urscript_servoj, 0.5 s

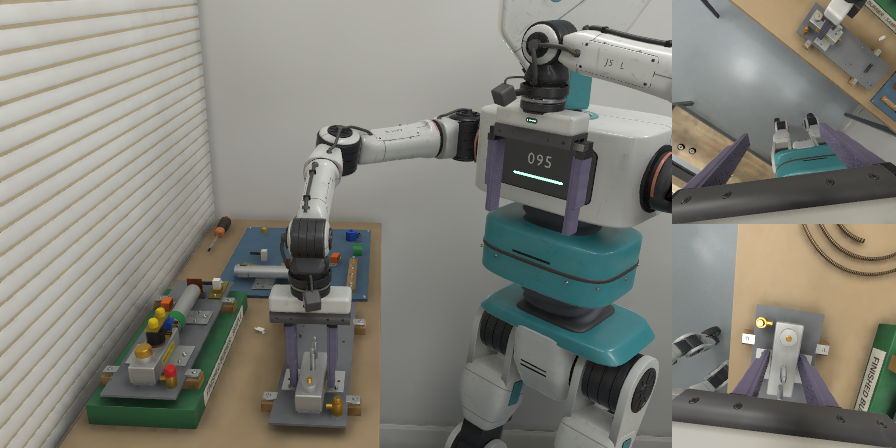R joints 92 18 -105 64 98 -78 -1, 573 -122 38, 0 0 -100, 71 -70 0, 52. L joints 127 29 -83 113 130 -99 89, 291 78 324, 0 0 -100, 0 -100 0, 128. Torso joints 396. Base. Camera 1098 562 664, -60 -71 -37, -76 65 0
servoj([1.6027, 0.3082, -1.8338, 1.1118, 1.7157, -1.3566, -0.0115]) # right
rq_move(152) # right
servoj([2.2204, 0.5001, -1.4483, 1.9700, 2.2731, -1.7198, 1.5613]) # left
rq_move(0) # left
set_torso([0.396])
set_base([0.000, 0.000, 0.0000])

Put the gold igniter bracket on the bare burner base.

servoj([1.7212, 0.3401, -1.8057, 1.1600, 1.7774, -1.4583, -0.0300]) # right
servoj([2.2226, 0.4990, -1.4468, 1.9667, 2.2755, -1.7225, 1.5607]) # left
set_torso([0.395])
set_base([0.000, 0.000, -0.0003])
